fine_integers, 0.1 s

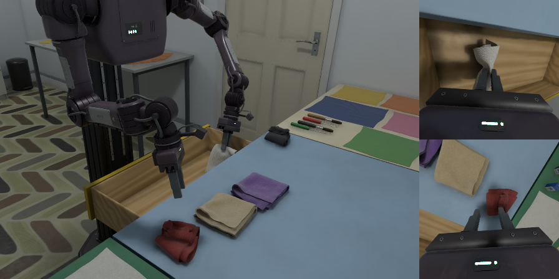R 481 -219 912, 25 0 -97, 54 -83 14, 42. L 273 300 753, 10 -42 -90, -5 -91 42, 9. Base. Camera 984 -766 1425, -53 72 -45, 80 60 2
48123,-21897,91217,29125,8857,3619,4192,27252,30017,75303,27018,-428,1552,883,0,0,0

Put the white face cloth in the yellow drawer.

48120,-21885,91223,29134,8858,3626,4192,27444,31436,74345,27623,-375,1645,546,11,22,2
